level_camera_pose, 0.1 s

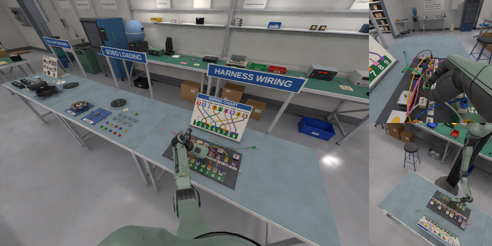R 156 788 573, 37 78 50, 81 -1 -59, 3, tips 17 40 149, 22 70 151, 8 54 77, -14 52 68. Base. Head 46 42. Camera 1660, 0 67 74, 100 0 0
R539697393537578550581499441003t500500500i500500500m500500500r500500500 B500500500 E500500

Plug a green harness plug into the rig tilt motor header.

R539700392537578550581500441000t503511497i502488496m500499499 E499500
